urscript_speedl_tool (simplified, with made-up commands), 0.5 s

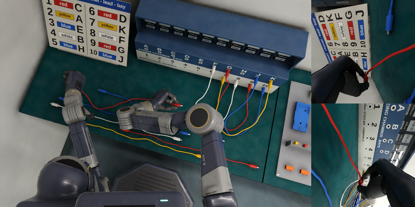R 69 1071 309, 82 56 -13, 18 -3 98, 1, tips 14 35 125, 16 58 126, 7 45 64, -10 43 57, -22 41 52. L -382 1072 425, -70 56 45, -52 3 -85, 1, tips 14 -35 124, 16 -58 126, 7 -44 66, -10 -41 59, -21 -40 53. Base. Camera 1148, -1 96 28, 100 1 0

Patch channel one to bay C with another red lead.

right: speedl(in_tool([-0.053, 0.049, -0.063, -0.58, 0.03, -0.39]), a=5)
right: rq_move(255)
right: set_thumb([0.000, 0.000, 0.000])
right: set_index([0.000, 0.000, 0.000])
right: set_middle([0.000, 0.000, 0.000])
right: set_ring([0.000, 0.000, 0.000])
right: set_little([0.000, 0.000, 0.000])
left: speedl(in_tool([-0.003, -0.087, -0.131, 0.50, 0.02, 0.35]), a=5)
left: rq_move(255)
left: set_thumb([0.003, -0.017, -0.006])
left: set_index([0.003, 0.014, -0.006])
left: set_middle([0.000, -0.002, -0.003])
left: set_ring([0.000, -0.001, -0.004])
left: set_little([-0.001, -0.004, -0.004])
set_base([0.000, 0.000, 0.000])
